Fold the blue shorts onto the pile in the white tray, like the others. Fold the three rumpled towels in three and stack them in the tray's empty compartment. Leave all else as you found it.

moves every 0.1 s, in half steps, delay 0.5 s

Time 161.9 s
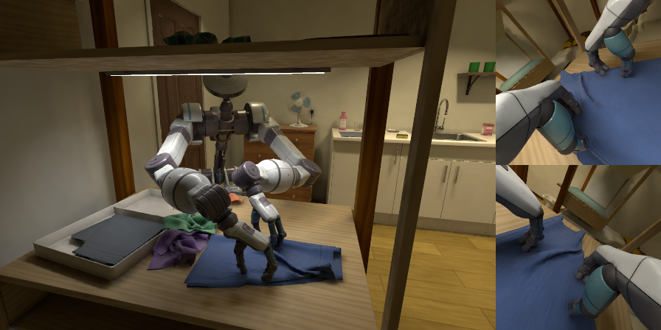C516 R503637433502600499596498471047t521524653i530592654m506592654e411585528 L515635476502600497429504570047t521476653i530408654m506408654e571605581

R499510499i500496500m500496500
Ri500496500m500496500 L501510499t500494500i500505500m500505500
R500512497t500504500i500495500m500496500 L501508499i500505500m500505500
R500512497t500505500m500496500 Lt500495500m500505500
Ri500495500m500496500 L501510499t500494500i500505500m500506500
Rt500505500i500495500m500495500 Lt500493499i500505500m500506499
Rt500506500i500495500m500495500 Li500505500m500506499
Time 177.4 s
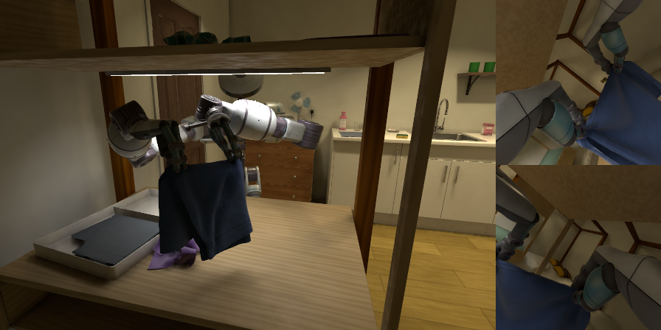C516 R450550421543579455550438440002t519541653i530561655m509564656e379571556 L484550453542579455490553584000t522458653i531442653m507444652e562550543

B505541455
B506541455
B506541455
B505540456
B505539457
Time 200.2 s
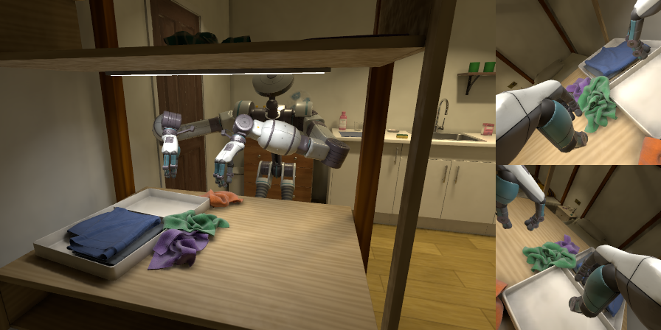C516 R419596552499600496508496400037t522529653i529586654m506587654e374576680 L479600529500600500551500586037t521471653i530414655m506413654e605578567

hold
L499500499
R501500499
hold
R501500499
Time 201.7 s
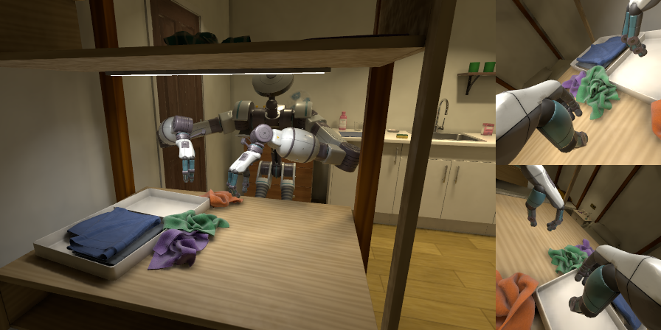C516 R432601556500600500518500402037t522529653i529586654m506587654e374577678 L491606525500600500564500577037t521471653i530414655m506413654e616582570

Le460564521
Le455560522
Le461550520
L500502500
hold
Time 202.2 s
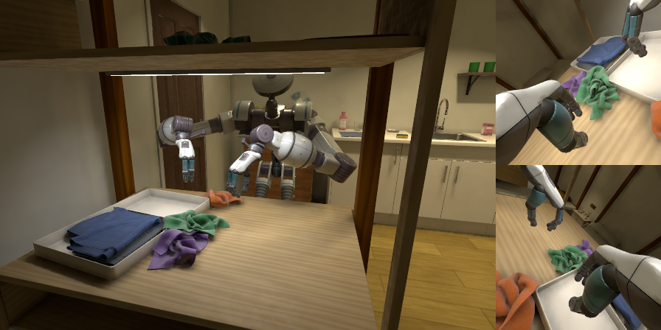C516 R432601556500600500518500402037t522529653i529586654m506587654e374578678 L491606525499600501564500577037t521471653i530414655m506413654e609599574

hold
hold
hold
L493508495500512500500t500498500i500502500m500501500
L486516491500526500500t500497500i500501500m500500501
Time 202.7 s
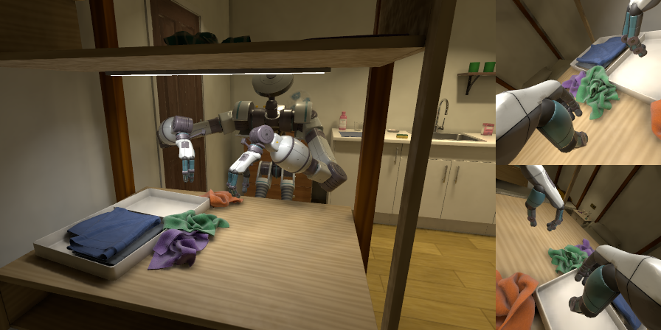C516 R432601556500600500518500402037t522529653i529586654m506587654e374578678 L490606525499600500564500577037t521471653i530414655m506413654e602609578

L482522489500532500500t500492499i500504499m500502500
L481520488500532500500t500499500i500501500m500502500
L481520488500530500500
L484518488500530500500
L484520488500532500500
L484518488499532501500
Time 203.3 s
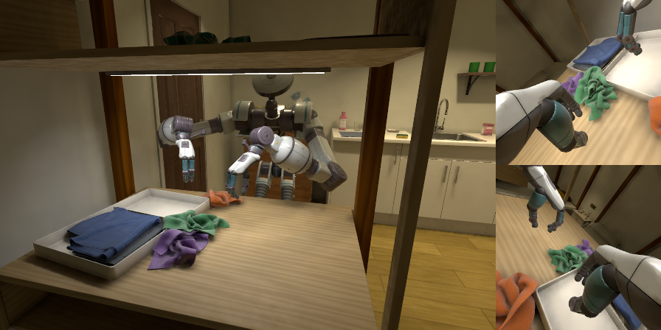C516 R432601556500600500518500402037t522529653i529586654m506587654e374578678 L489607524500600500571500571035t522469653i530415654m506413654e602608578

L481520488500532503500
L482518489501532501500
L482518489500530500500
L482518489500530500500
L484522488500532500500
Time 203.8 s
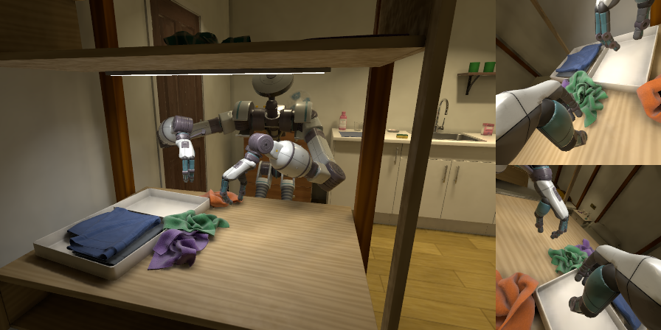C516 R432601556500600500518500402037t522529653i529586654m506587654e374578678 L484613521501600500589499545032t521468653i530416654m506415654e598607577

L484520488500532500500
L481524488500532500500
L481530488500530500500
L481540491500530500500
L483542494500530500500
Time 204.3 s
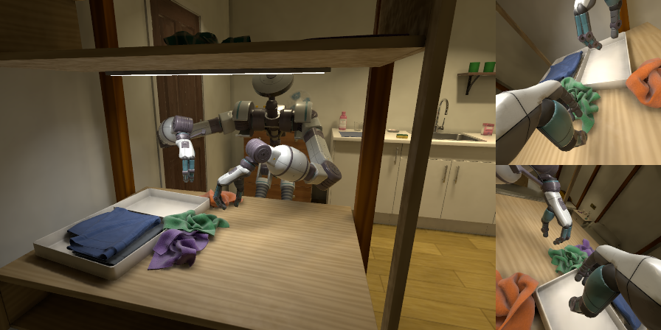C516 R432601556500600500518500402037t522529653i529586654m506587654e374578678 L479618518500600500598500518032t521468653i530416654m506415654e592605575

L490528495500520500500
L497510497
hold
hold
hold
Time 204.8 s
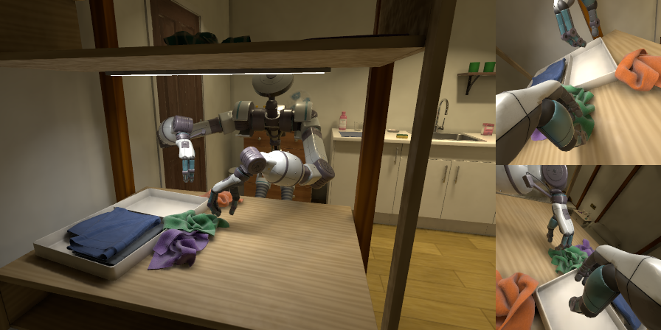C516 R432601556500600500518500402037t522529653i529586654m506587654e374578678 L474626515500600500599500489032t521468653i530416654m506415654e582603575

L499512499500500503500
L500522500501500504500
L500530500501500504500
L500526500501500504500
L500516500
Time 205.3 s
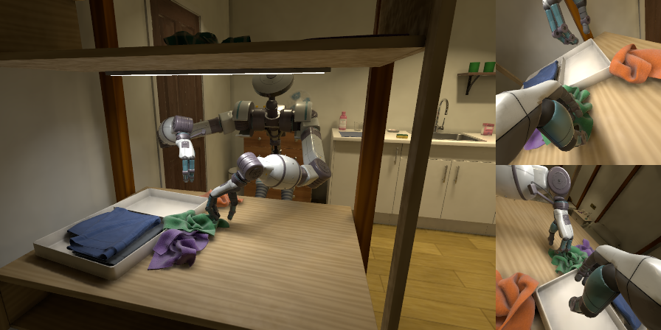C516 R432601556500600500518500402037t522529653i529586654m506587654e374578678 L474629514500600500599500483032t521468653i530416654m506415654e581603575

hold
hold
L500502500
hold
hold
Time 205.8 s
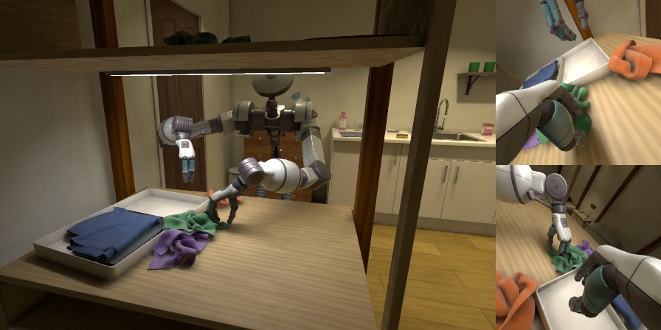C516 R432601556500600500518500402037t522529653i529586654m506587654e374578678 L473634514497600500599503483032t521468653i530416654m506415654e582607576

L500502500
L500504500
hold
L500506500m499500501
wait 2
L500504500
L500506500m500499500
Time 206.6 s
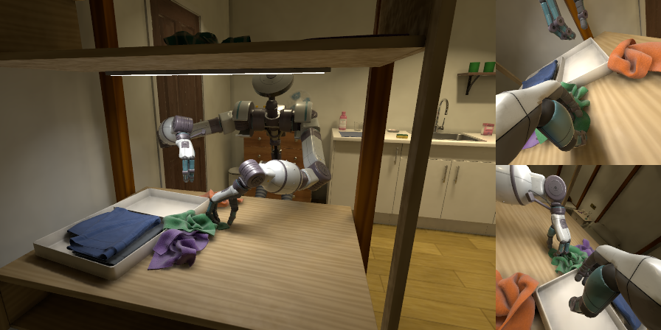C516 R432601556500600500518500402037t522529653i529586654m506587654e374578678 L473634514497600500599503483032t521468653i530416654m506416654e582607577

hold
hold
L500506500i501499501m501499500
hold
hold
Lt500498500i500502500m500501500
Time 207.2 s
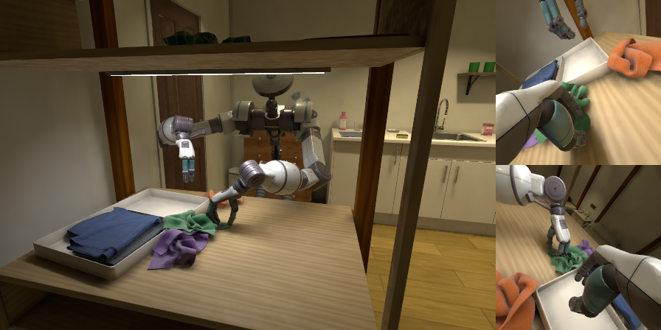C516 R432601556500600500518500402037t522529653i529586654m506587654e374578678 L473635514496600500599504483032t521468653i530416655m505416654e582607577

Lt500495500i500506500m500505500
Lt500495500i500506500
L500506500t500495500i500507499m500505500
Lt500496500i500508499m500505500
Lt500496500m500505500
Lt500496500i500505500m500505500
L501508499t500495500i500505500m500504500
Lt500495500i500506500m500505500
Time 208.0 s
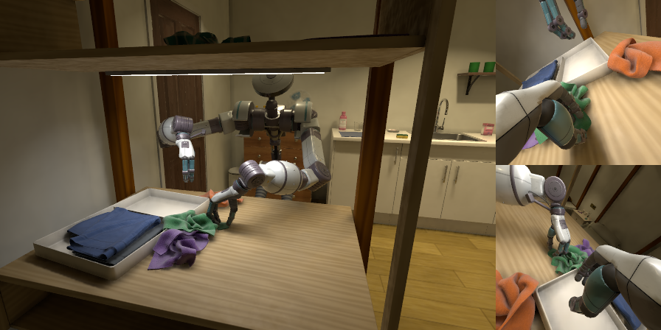C516 R432601556500600500518500402037t522529653i529586654m506587654e374578678 L473635514496600500599504483023t522464653i530420655m506420654e582608577

Lt500495500i500507500m500505500
Lt500495500i500501499m500505500
Lt500495500m500505500
Lt500494500m500505500
Lt500494500m500505500
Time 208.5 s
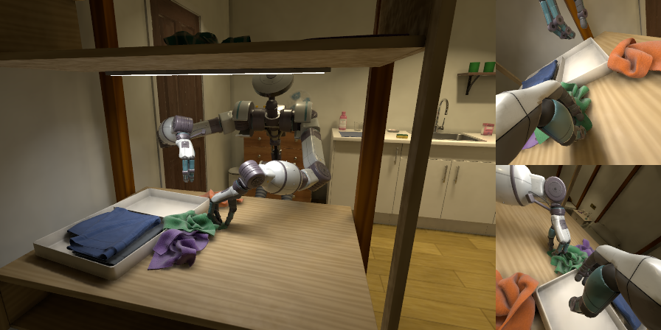C516 R432601556500600500518500402037t522529653i529586654m506587654e374578678 L473635514496600500599504483008t522457653i530428655m506428654e582607577

Lt499493499m500506499
Lt500491497i499503499m500503498
Lt501479492i499511496m500508496
Lt503468486i499519493m501511494
Lt503467484i499519492m501513493
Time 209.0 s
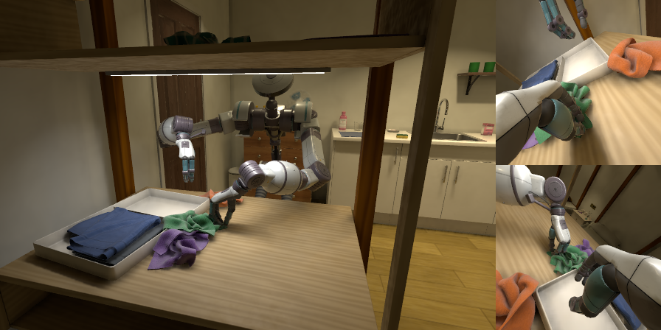C516 R432601556500600500518500402037t522529653i529586654m506587654e374578678 L473635514496600500599504483000t522452654i530429654m506434655e582607577

Lt503471486
hold
hold
L500508500
hold
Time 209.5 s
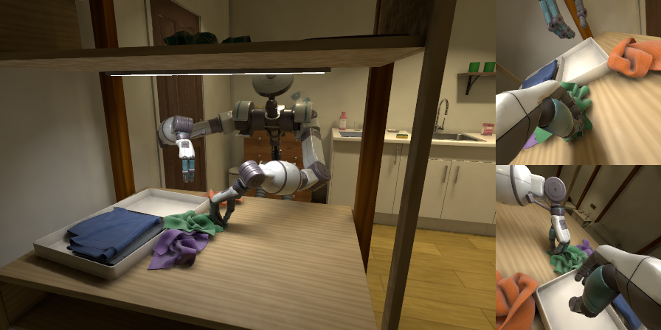C516 R432601556500600500518500402037t522529653i529586654m506587654e374578678 L473635514497600500599503483000t522444652i529433653m505435655e582608577

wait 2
L511488500500492497500
L524474502499484496500
L532468503499480496500
L535470503500478497500
L541478503500476497500
L544490503501474499500
L547496503501472499500
L547498503500472500500
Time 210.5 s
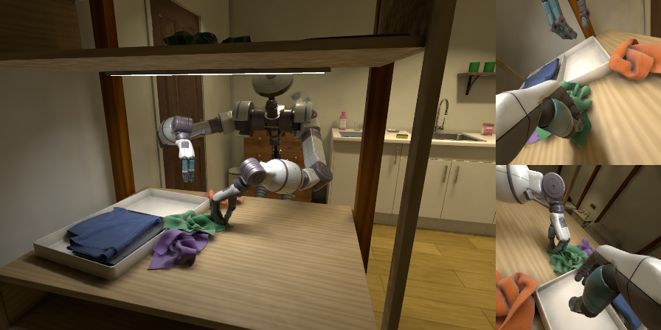C516 R432601556500600500518500402037t522529653i529586654m506587654e374578678 L476632515499600500600501490000t522445652i528432653m505435655e587608577

L549498503500474500500
L549496503500474500500
L547496503500472500500
L547496503500472500500
L547498503501474499500
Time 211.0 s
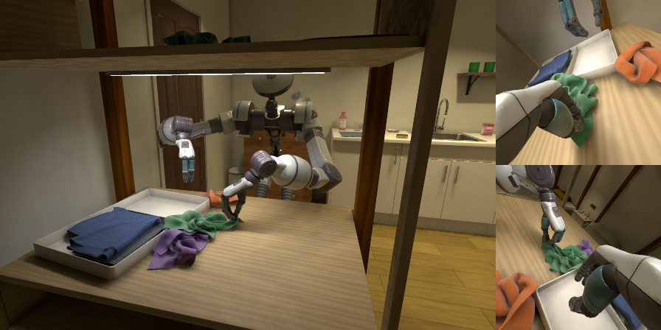C516 R432601556500600500518500402037t522529653i529586654m506587654e374578678 L488628515500600500599500514000t521445652i528432653m505435655e600611579

L547498503501474499500
L548498502500472500500
L549498503500472500500e547504516
L548496505500472500500i501518492m501507496
L547496503499474499500
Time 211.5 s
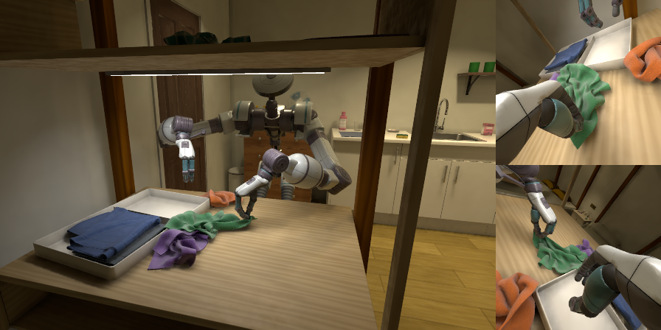C516 R432601556500600500518500402037t522529653i529586654m506587654e374578678 L499627516500600500594500535000t521445652i528432653m505435655e611615582

L547498503499474499500
L548496502500472500500
L548498505501472499500
L544498503501474499500
L527498503500484500500t503479490i501514494m501505497
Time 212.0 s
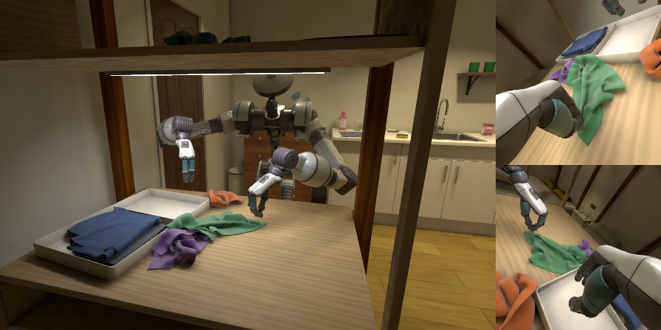C516 R432601556500600500518500402037t522529653i529586654m506587654e374578678 L513626517499600500580500560000t521444652i528432654m505439653e624617588

Lt502486494i501509497m500502499
Lt501494497i501504499m500499500
Lt500501499i500499500m500498501
R503502497500502500500t500498500i500502500m500502500 L499500499501502499500t499503500i500497501m500497501
R519508488500510500500i500503500 L494498500500508500500t499509501i500493501m499492502
